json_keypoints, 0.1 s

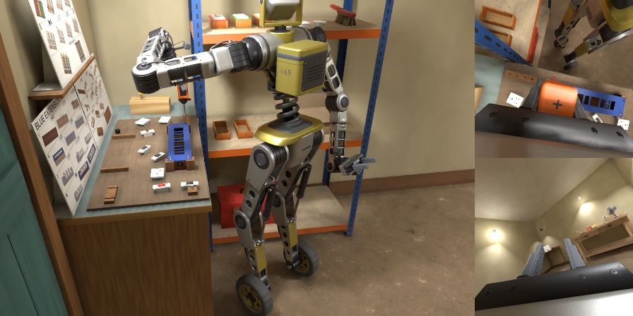R -292 -202 781, -84 22 49, 12 97 -22, 40. L 345 231 1060, -22 -31 -92, -82 57 0, 42. Base. Camera -864 1091 1504, 64 -61 -47, -70 -72 -1
{"right": {"points": [-191.0, -227.8, 721.9, -295.8, -230.7, 787.6, -288.5, -172.5, 774.1]}, "left": {"points": [370.7, 269.1, 1170.7, 319.4, 249.0, 1059.7, 370.2, 213.8, 1059.8]}, "base": [0.0, 0.0, 0.000]}

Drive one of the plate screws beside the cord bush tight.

{"right": {"points": [-190.9, -227.8, 721.5, -295.6, -230.7, 787.2, -288.4, -172.5, 773.8]}, "left": {"points": [370.8, 269.0, 1175.0, 323.6, 246.1, 1064.0, 366.1, 216.7, 1064.1]}, "base": [-0.1, 0.0, 0.000]}
